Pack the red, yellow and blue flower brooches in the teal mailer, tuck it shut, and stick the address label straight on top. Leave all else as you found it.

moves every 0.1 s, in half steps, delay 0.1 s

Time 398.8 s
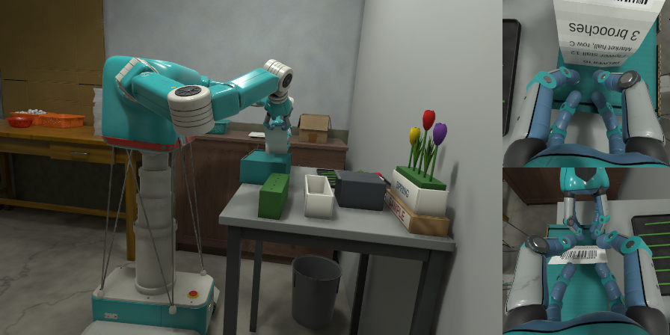C512 R525516516513564576561555443036t500475623i525500623m500525623r472500624e470507429 L530541535494573432425452455024t500520623i519500623m500482623r481500623e506497639

R496488499501500502500 L500508506m500483503
R499486503 L504506511e499496504
R503486508501500502500 L508504518
R505488515499500504500 L513504527m500484504r496500501
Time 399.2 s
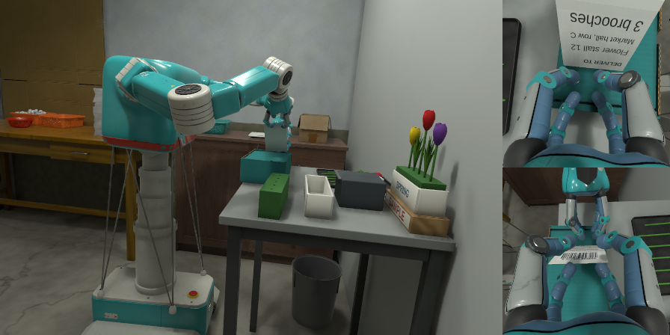C512 R525513517512564576561556444036t500475623i525500623m500525623r473500624e471506429 L531541537494573432425452455027t500520623i519500623m500479623r480500624e506495640

R508492523 L517504532
R513494532501500502500 L522504539r497500500
R516496537501500502500 L523504545
R520498540501500502500r501500499 L527506548m500487503
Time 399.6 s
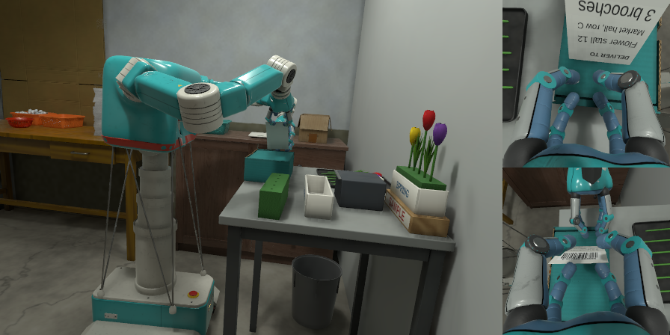C512 R528512523510564576559558444036t500475623i525500623m500525623r473500624e476506434 L535540544494573432425452455028t500520623i519500623m500478623r478500624e505496645

R520498540501500502500 L527506550m500488503r499500500
R520498540501502502500 L525506549
R520498540 L525506549m500489504r501500500
R519498538500500500500 L523506545
